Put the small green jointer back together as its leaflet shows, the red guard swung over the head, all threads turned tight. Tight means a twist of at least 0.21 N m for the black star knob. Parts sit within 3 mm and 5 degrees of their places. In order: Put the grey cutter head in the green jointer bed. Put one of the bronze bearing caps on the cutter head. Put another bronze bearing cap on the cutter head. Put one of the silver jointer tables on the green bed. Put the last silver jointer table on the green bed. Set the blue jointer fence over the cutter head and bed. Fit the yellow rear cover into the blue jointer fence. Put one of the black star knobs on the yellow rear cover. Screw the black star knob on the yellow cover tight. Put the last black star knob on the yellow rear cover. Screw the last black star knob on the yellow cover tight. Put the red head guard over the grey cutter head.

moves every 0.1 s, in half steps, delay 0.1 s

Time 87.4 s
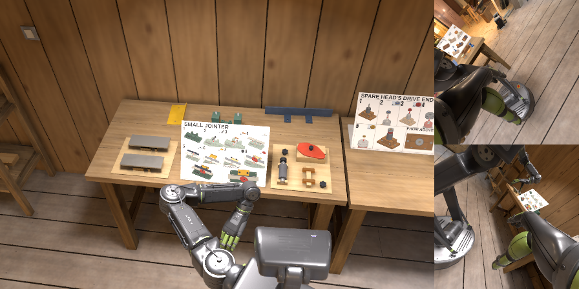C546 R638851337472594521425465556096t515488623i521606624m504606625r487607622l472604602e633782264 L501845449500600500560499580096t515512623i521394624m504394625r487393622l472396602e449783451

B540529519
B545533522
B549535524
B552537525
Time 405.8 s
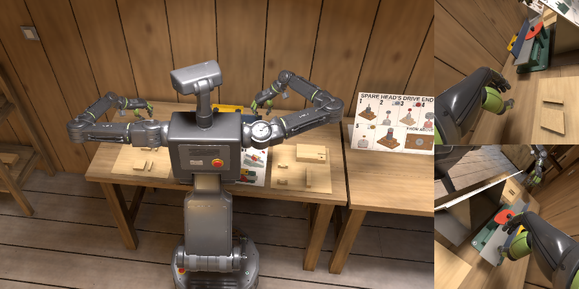C546 R542822607499600498400498497036t515521624i524572626m506573625r490540566l479539559e607770550 L395837621523597511414526456024t515473624i521434626m505434625r487433621l473432610e344780537

hold
hold
hold
hold
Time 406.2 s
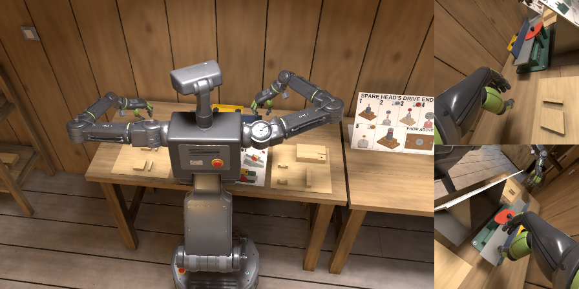C546 R542822607499600498400499497036t515521624i524572626m506573625r490540566l479539559e607770550 L394837621523597511414526456024t515473624i521434626m505434625r487433621l473432610e344780537

hold
hold
hold
hold
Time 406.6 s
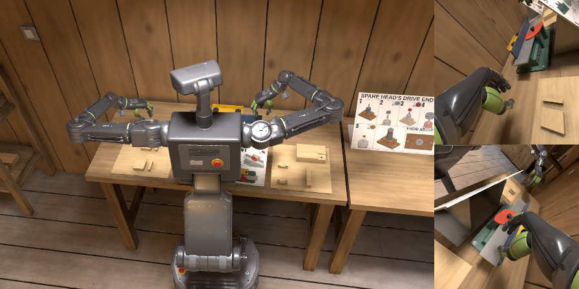C546 R542822607499600498400499497036t515521624i524572626m506573625r490540566l479539559e607770550 L394837621523597511414526456024t515473624i521434626m505434625r487433621l473432610e344780537

done
